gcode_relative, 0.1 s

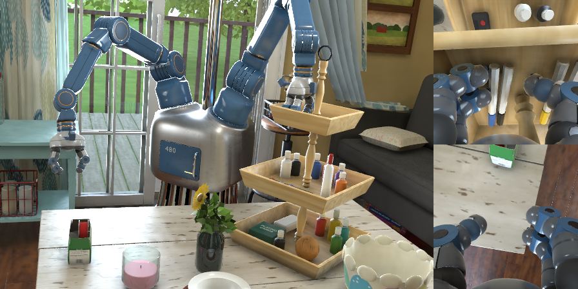R 597 -153 196, 25 33 -91, 80 -60 0, 42, tips 0 -33 116, 15 31 117, -15 31 117. L 270 480 434, 2 7 -100, -98 22 -1, 35, tips 0 31 108, 16 -27 107, -15 -28 108. Camera 1745 958 743, -86 -44 -27, -48 88 8

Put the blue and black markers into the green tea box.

T1 G91 G1 X0.0 Y0.0 Z0.0 A0.0 B0.0 C0.0 S42.6
T2 G91 G1 X1.0 Y-0.7 Z0.5 A-0.1 B-0.2 C0.0 S43.1
T2 M100 (index) 0.0 -1.0 -0.3
